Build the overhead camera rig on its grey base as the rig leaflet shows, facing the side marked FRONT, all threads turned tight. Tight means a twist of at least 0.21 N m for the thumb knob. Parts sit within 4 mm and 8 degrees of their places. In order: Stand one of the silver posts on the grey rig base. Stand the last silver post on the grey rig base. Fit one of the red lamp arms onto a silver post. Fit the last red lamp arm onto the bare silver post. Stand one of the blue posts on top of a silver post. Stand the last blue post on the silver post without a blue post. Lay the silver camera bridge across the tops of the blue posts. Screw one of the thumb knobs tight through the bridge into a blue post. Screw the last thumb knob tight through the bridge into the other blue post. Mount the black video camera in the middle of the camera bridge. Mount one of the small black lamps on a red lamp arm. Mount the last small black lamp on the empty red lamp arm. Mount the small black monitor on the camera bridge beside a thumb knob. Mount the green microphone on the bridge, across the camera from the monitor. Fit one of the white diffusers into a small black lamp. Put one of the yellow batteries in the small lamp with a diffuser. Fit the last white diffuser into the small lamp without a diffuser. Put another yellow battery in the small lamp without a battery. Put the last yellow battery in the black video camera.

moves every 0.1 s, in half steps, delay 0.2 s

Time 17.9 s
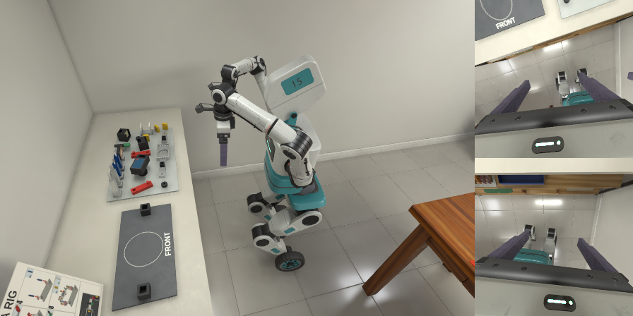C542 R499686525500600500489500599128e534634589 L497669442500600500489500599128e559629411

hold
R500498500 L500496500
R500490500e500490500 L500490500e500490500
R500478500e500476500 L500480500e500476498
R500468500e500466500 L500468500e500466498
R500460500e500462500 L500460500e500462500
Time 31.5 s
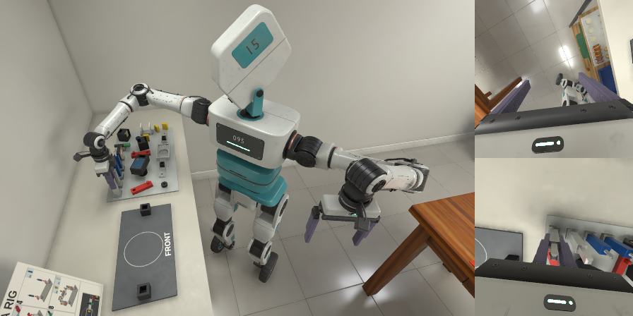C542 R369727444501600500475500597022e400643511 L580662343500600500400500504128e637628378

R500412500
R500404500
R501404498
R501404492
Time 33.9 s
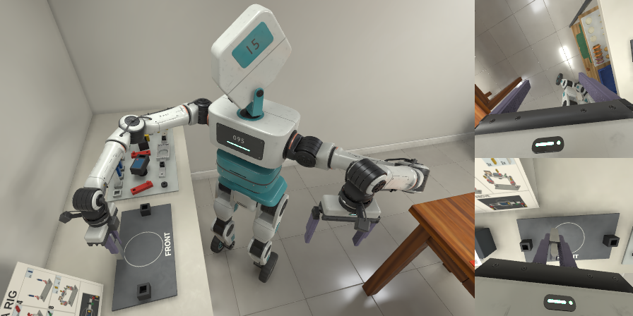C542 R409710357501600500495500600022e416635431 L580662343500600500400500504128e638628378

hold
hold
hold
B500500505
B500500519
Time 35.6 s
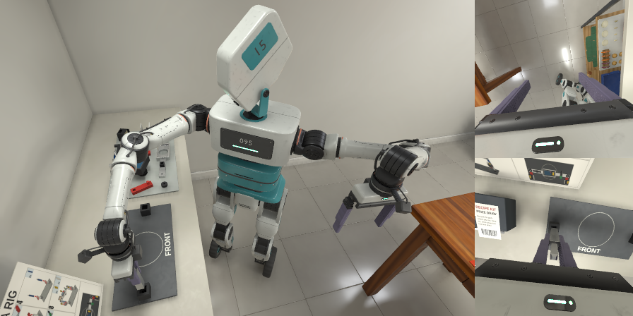C542 R434710333501600500474500597022e426636407 L603662356500600500402500483128e653628402

L500500500
hold
hold
hold
hold
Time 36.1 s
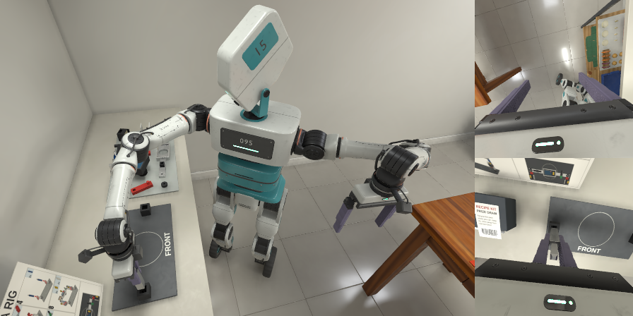C542 R434710333501600500474500597022e426636407 L604662356500600500402500483128e653628402

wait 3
R500514500
R500528500
R500526500
R500518500
R502514501
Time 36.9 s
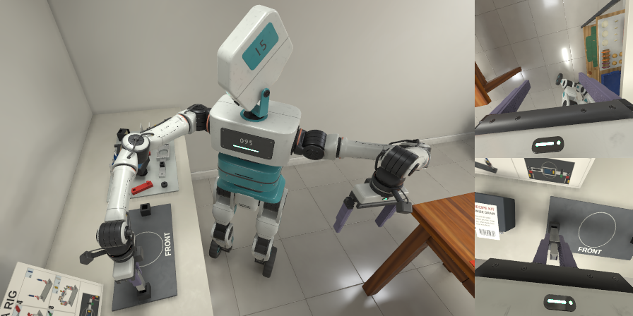C542 R434713333501600500474500597022e426637407 L604662356500600500402500483128e653628402

R500514500
R500514500
R500512500
hold
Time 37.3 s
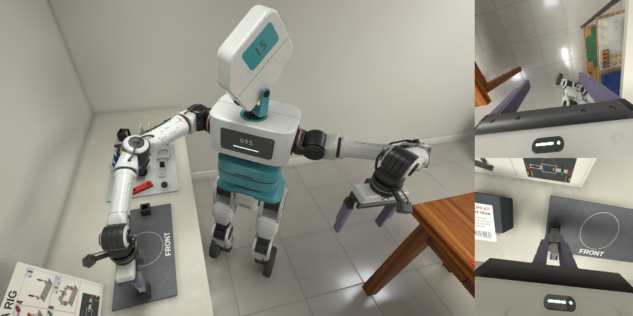C542 R434717333501600500474500597022e426639407 L604662356500600500402500483128e653628402

hold
R500500500
hold
R500502500
R500510500
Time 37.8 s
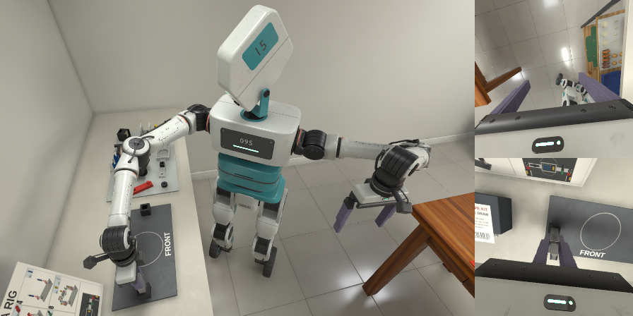C542 R434719333501600500474500597022e426640407 L604662356500600500402500483128e653628402

R500522500
R500528500
R500526500
R500520500
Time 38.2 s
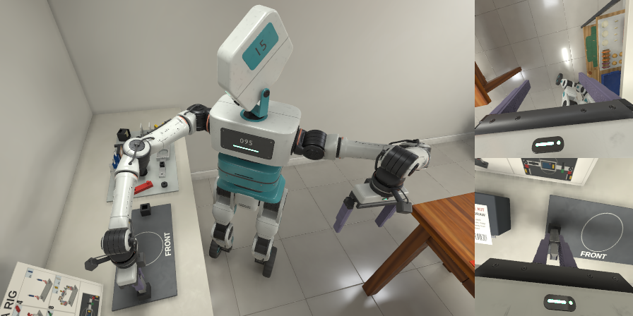C542 R434722333501600500474500597022e426641407 L604662356500600500402500483128e653628402

R500514500
hold
R500502500
hold
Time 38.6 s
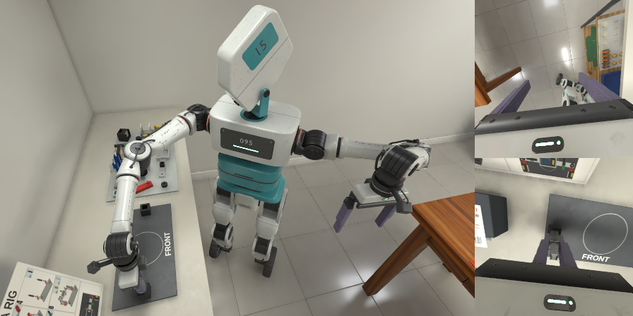C542 R434726333501600500474500597022e427644406 L604662356500600500402500483128e653628402

hold
R500502500500500500516
hold
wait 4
R500488500
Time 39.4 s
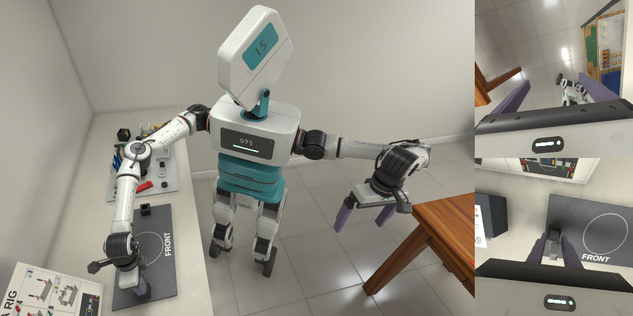C542 R434726333501600500474500597038e427644406 L604662356500600500402500483128e653628402

R500464500
R500438500
R500416500
R498404506500502500500
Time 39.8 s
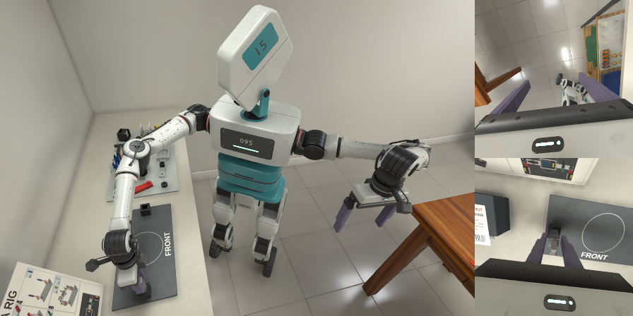C542 R434721333501600500474500597038e426642407 L604662356500600500402500483128e653628402

R493404512500506500500
R482418534502512501508
R465438564503522500500
R451464590501532498500e426462584
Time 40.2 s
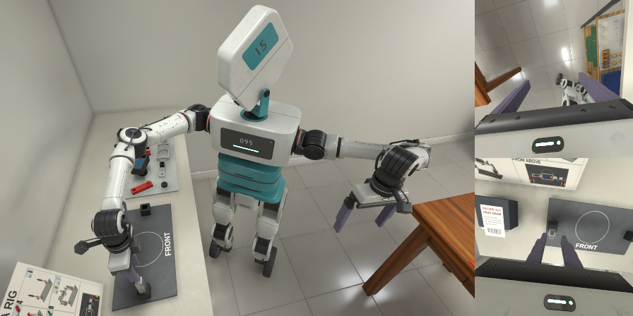C542 R433700335500600499477501597038e424632409 L604662356500600500402500483128e653628402

R441488608500538500500e419476600
R437500615501540498500
R438504615501542498500
R436504617503542500500
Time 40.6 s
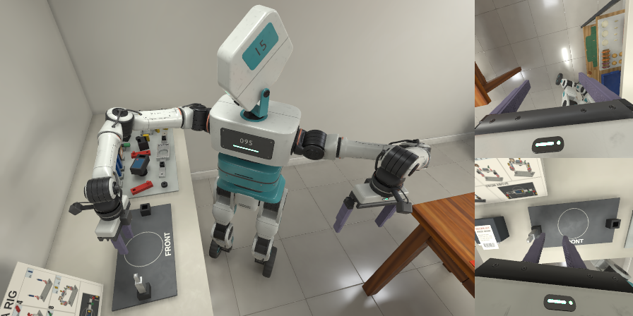C542 R422694356500600499502501600046e409625427 L604662356500600500402500483128e653628402

R436504617503542500500
R436504617503542500500
R436504617503542500500
R436504617503542500500
